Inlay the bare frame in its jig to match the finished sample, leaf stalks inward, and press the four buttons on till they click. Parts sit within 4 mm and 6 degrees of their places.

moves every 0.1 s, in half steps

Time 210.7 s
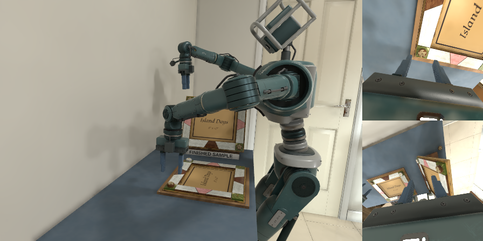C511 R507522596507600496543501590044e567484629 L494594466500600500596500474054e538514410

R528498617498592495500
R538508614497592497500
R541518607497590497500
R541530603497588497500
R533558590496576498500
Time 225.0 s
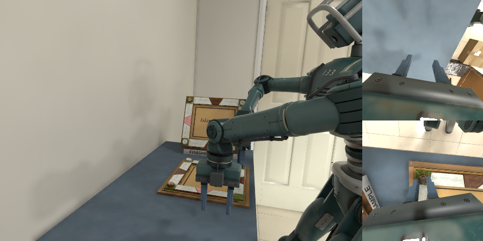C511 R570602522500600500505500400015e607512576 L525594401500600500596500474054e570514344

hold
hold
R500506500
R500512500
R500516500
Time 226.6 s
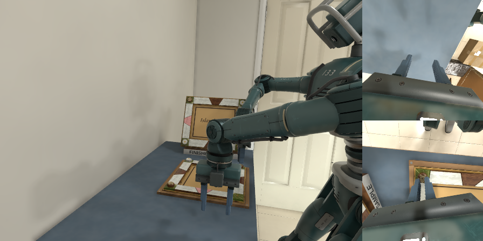C511 R570599522500600500502500400012e608512577 L525594401500600500596500474054e570514344

R500464500500534500532
R500456500500550500500
R499448502500562500500e509474504
R500448500500562500500
R500454500501552498500
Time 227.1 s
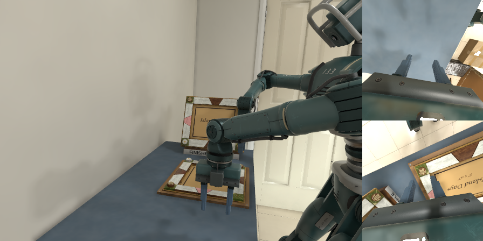C511 R570587522499600500458500409040e611506579 L525594401500600500596500474054e570513344

R500466500501536498500
R500476500500520500500
R500486500500508500500
R500496500
hold
hold
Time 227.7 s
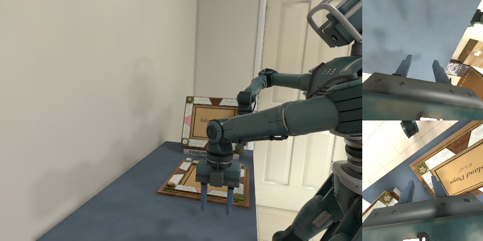C511 R570581522500600500443500418044e612504579 L525594401500600500596500474054e570513344

hold
hold
B502498500
B509491500
B517483500
B523476500
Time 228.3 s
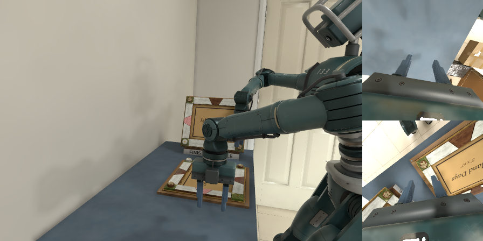C511 R566581528500600500443500418044e609504584 L522594406500600500596500474054e567513349

B526473500
B525474501
B520479501
B512487500
hold
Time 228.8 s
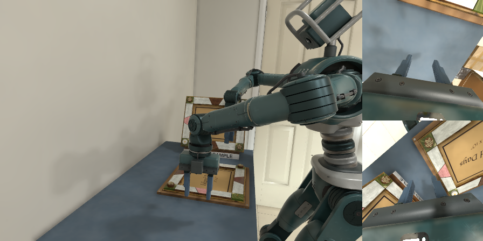C511 R559582542500600500443500418044e601504599 L515594420500600500596500474054e559513364

hold
hold
hold
hold
hold
hold
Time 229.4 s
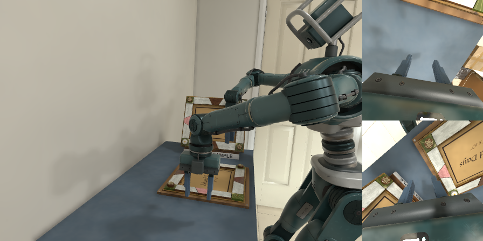C511 R559581541500600500443500418044e601504598 L515594420500600500596500474054e559513363

R492472514502520501500
R482442531502544501500
R476416546504566502500
R473400556504582502500
R474394561506588502500e530456506
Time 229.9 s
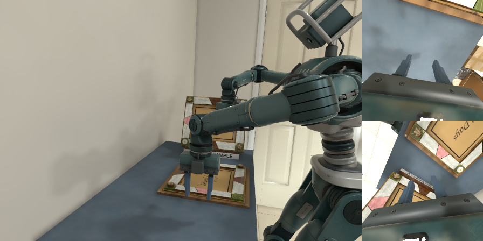C511 R554564550499600502412500453044e607498601 L515594420500600500596500474054e559513363

R477394564506588502500e527456503
R482394566506588501500e525462502
R487398571504590500500e522464499
R493406582505590498500
R497418592505588498500
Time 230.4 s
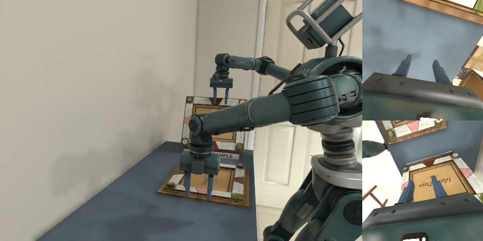C511 R550538567502600506404500527044e615487602 L515594420500600500596500474054e559513363

R496436605505588498500
R496452616506588496500
R495470622506588496500
R492484623506588496500e495492496
R493498626504590495500
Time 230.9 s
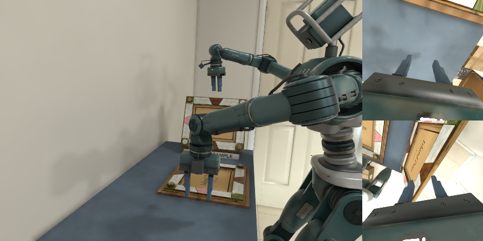C511 R550524601511599503465501594044e617485602 L515594420500600500596500474054e559513363

R494514619503588497500
R500550605502588496500
R505582583502588496500
R512608549500586496500
R516622518500588496500
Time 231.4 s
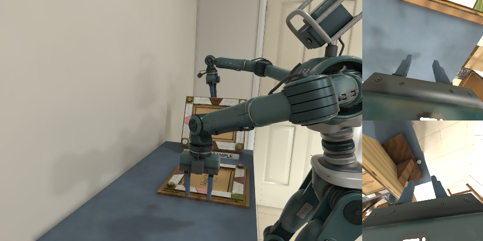C511 R551539625514599491547501589044e612492602 L515594420500600500596500474054e559513363

R518626493499588497500
R521626476497590497500e544540519
R520622469496588498500e543534516
R518620469496588498500
R516620468496590500500
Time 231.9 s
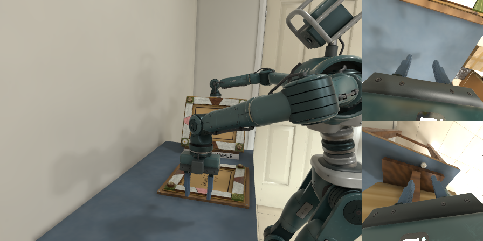C511 R556573620505598480597500524044e622503607 L515594420500600500596500474054e559513364

R515620470496586500500
R515610476495564502500
R512596481495540502500
R507574488497518501500
R503552493
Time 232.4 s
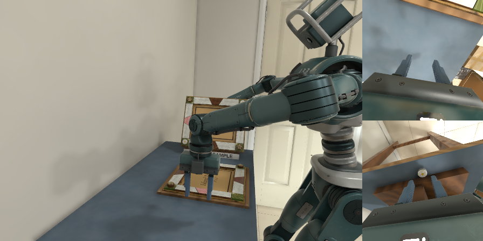C511 R559600614494597477596500474044e626512608 L515594420500600500596500474054e559513364

R502526496500500500500
R500508500
hold
hold
R499510497
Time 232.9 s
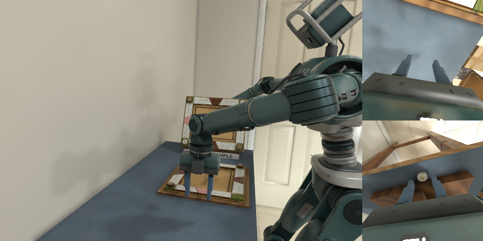C511 R560605614494597477596500473044e625514608 L515594420500600500596500474054e559513364

R499520497
R499522497
R500518500e490502498
R500512500e490496498
R498504499500500500474e496498498
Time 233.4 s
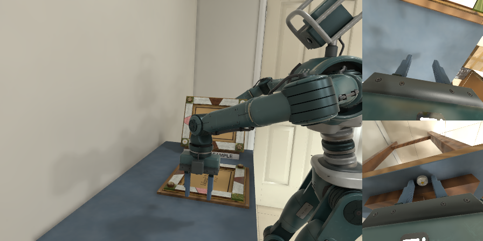C511 R559609613494597477596500473044e622515607 L515594420500600500596500474054e559513363

R500502500
hold
hold
hold
hold
R500498500
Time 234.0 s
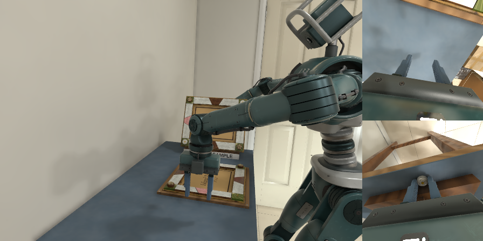C511 R559610613494597477596500473027e622515607 L515594420500600500596500474054e559513364

R500486500
R500470500
R504450502
R507432503502500501500
R513406506504500500500
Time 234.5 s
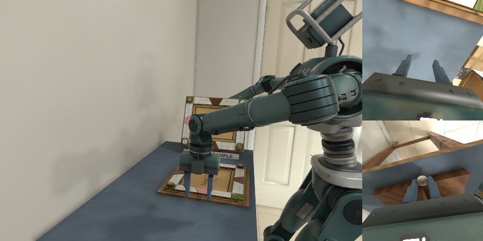C511 R560601613493597477596500473027e628511608 L515594420500600500596500474054e559513364

R519388506505500498500
R523380508503500497500
R526380509503498497500
R526380509505498498500
R527380507505500498500
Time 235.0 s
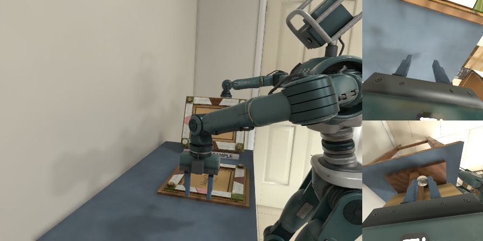C511 R566567616494598482596501474027e642505609 L515594420500600500596500474054e559513364

R523378501503500497500
R518378493503500497500
R509380480505500498500
R499386462505500498500e484466497
R482402440503500497500
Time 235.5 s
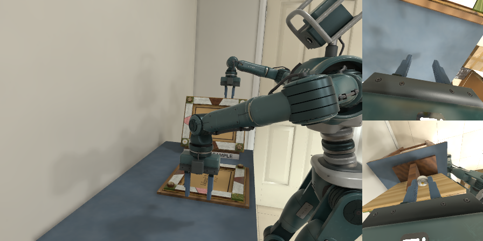C511 R570534612495599487596501473027e644500609 L515594420500600500596500474054e559513364

R469422421503500497500
R460454402505500498500
R459486393505498498500
R468524392503494497500e460476491
R477556398503484499500
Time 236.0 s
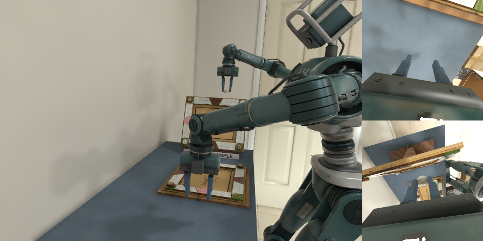C511 R561525586498600492597500475027e632491607 L515594420500600500596500474054e559513364

R487580409502464501500
R497594422502444501500
R503604434503434499500
R505612443504432502500
R507616455504432502500e470524498
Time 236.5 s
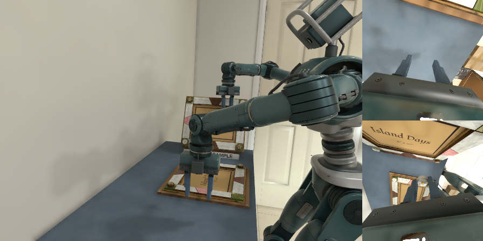C511 R559551565501600496597500524027e623495606 L515594420500600500596500474054e559513363

R510616463504434502500e469522495
R510606472503440503500
R511594481501450503500
R509572489501466503500
R507552494501480503500
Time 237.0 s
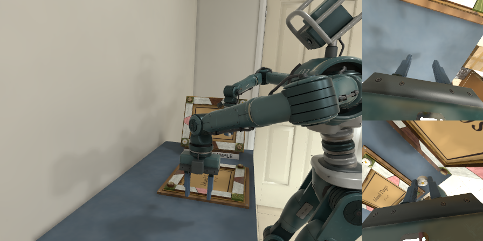C511 R562578558501600500573500568027e616502605 L515594420500600500596500474054e559513363

R503526497
R500508500
hold
hold
hold
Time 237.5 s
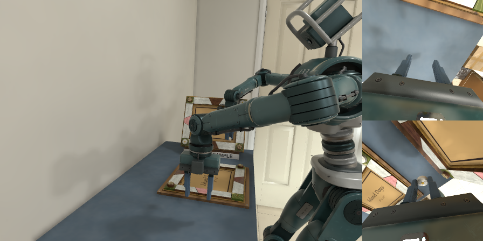C511 R562582558500600500571500571027e616503605 L515594420500600500596500474054e559513363

B499504500
B498509500
B498516500
B497521500
B496526500
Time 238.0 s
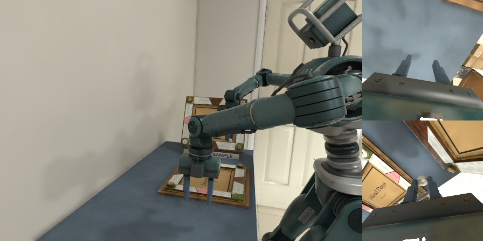C511 R561582550500600500571500571027e615503599 L514594412500600500596500474054e559513357

B495530500
B495533500
B495534500
B495534500
B495533500
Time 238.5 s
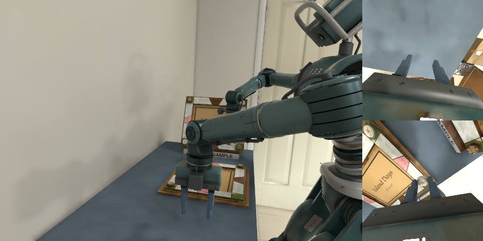C511 R559582534500600500571500571027e613503581 L512594395500600500596500474054e557513339

B495531500
B496528500
B497523500
B497518500
B498512500
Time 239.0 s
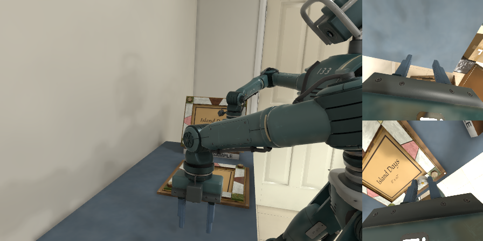C511 R558582519500600500571500571027e611503566 L511594380500600500596500474054e555513325

B499506500
hold
hold
hold
hold
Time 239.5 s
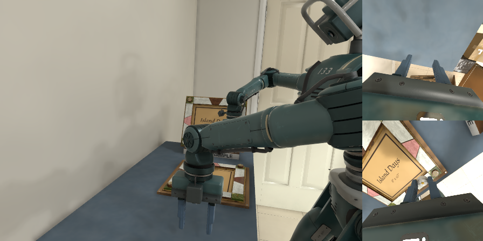C511 R558582518500600500571500571027e611503565 L511594380500600500596500474054e555513323

R498506471499480497500
R494512439495456496500
R493516412494436493500
R491518396495422491500
R491522389498414490500e392504431
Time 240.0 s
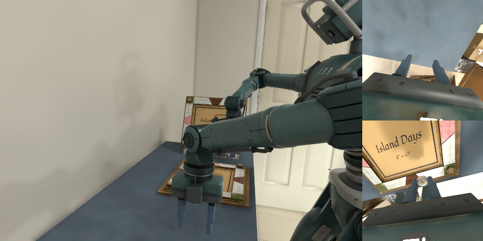C511 R556585500506600498532500595027e595505557 L511594380500600500596500474054e555513323

R491524391498414488500
R490524393498414488500
R490526393500414489500
R488528392504412491500
R486530396506414492500
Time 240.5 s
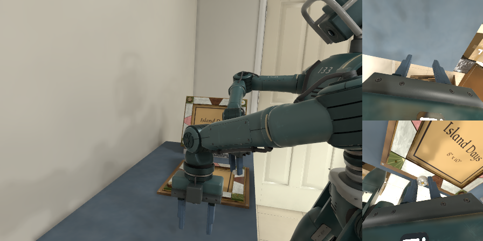C511 R553592470515598509452500588027e569510530 L511594380500600500596500474054e555513323

R488532408506422492500
R489532419505434493500
R492532444503454497500
R495528467503474499500
R497518486500490500500
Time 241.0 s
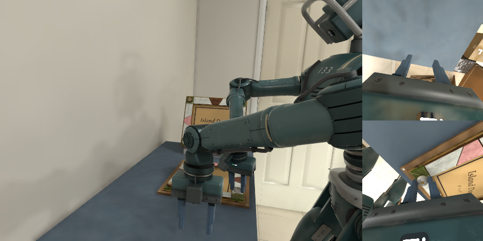C511 R551601451513597521414500551027e560517506 L511594380500600500596500474054e555513323

R500506496
hold
hold
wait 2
R500506500 Le504510495
R501512498
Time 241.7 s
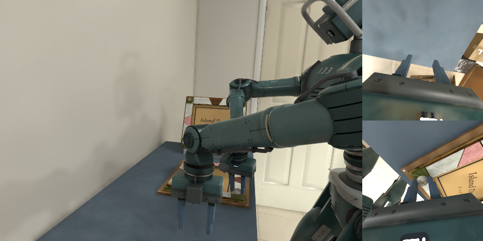C511 R551602451512597521414500551027e560518505 L511594380500600500596500474054e555514323

R501510498500498500500
R500508500
R500508500
R500506500
hold
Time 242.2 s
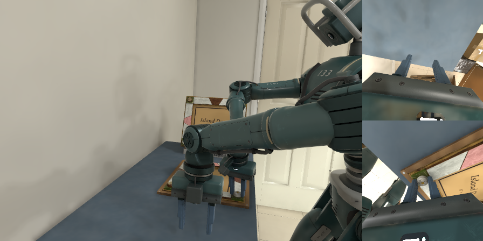C511 R551604450512597521413500550027e560520505 L511594380500600500596500474054e555514323

hold
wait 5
R502500501500500500510
R502500501500500500507
hold
hold
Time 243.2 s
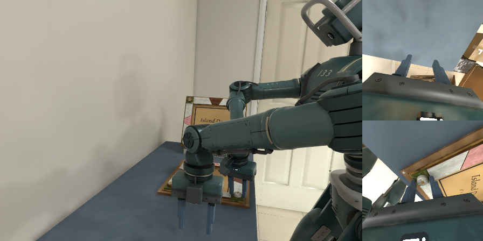C511 R551604451512597521413500550034e560520505 L511594380500600500596500474054e555514323

R498498499
R498490499
R500488500488500508500
R502492501465502520500
R502494501461500520500
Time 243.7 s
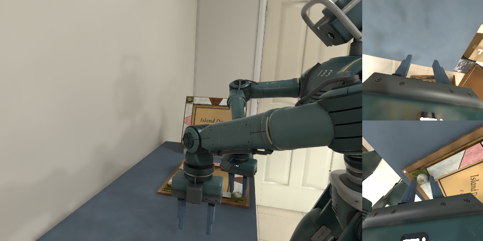C511 R551603451505599510414500551034e562518513 L511594379500600500596500474054e555514323

R500496500478500510500
R499498497495500502478
R501500498
hold
hold
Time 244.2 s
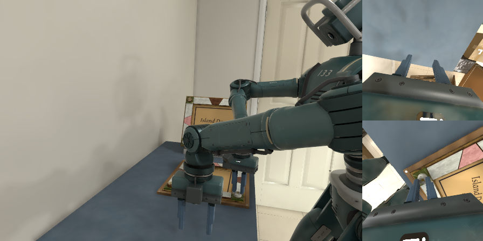C511 R551602451500600500414500550013e564518518 L511594379500600500596500474054e555514323

hold
hold
R500504500
R500510500
R500514500
R500520500
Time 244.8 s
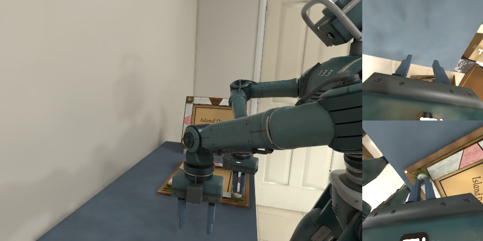C511 R551603451500600500414500550012e564519518 L511594380500600500596500474054e555514323

R500526500500500500500
R500532500
R500534500
hold
hold
R500516500
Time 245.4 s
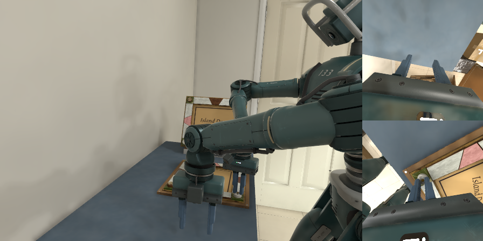C511 R551603451500600500414499550012e564519518 L511594380500600500596500474054e555514323

R500500500
R500486500
R501470503
R507452514
R513438525500500500540
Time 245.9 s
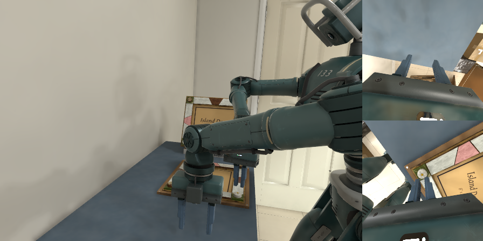C511 R552595453500600500414500550012e564515521 L511594379500600500596500474054e555515323

R519420541500500500540
R525404552500500500540e533434560
R529400558500500500540e543430567
R530400557501500498537
R529398558
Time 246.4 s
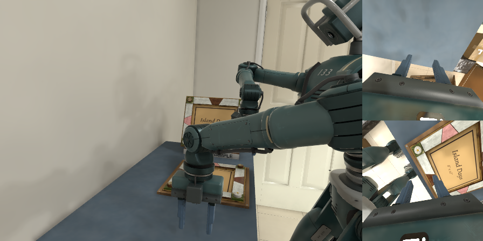C511 R559569467500600500414500550056e574499537 L511594380500600500596500474054e555514323

R529398558
R529398558
R529400558
R529398558
R529400558502502501500e577464540
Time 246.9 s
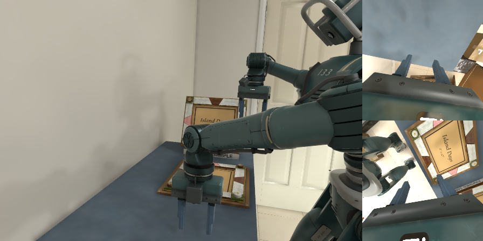C511 R567541483500600499414500550070e593487552 L511594380500600500596500474054e555514323

R525408552e570470530
R521418546501500498500e558480523
R517438536
R512456527
R505478513
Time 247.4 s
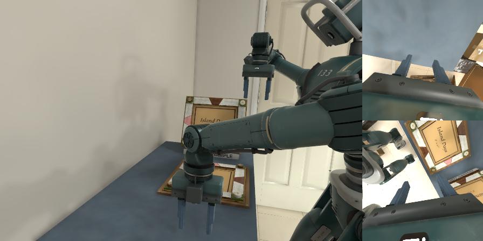C511 R573523493500600500414500550070e607482558 L511594380500600500596500474054e555514323

hold
R500500500
hold
hold
hold
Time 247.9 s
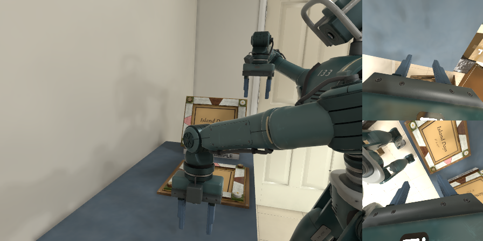C511 R573523493500600500414500550070e608482558 L511594380500600500596500474054e555514323

hold
hold
hold
hold
hold
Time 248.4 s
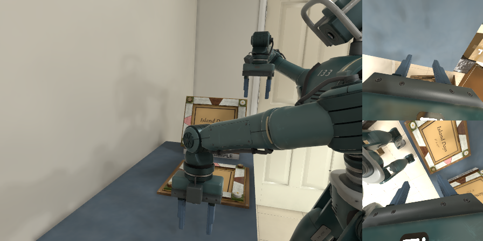C511 R573523493500600500414500550070e608482558 L511594380500600500596500474054e555514323

done
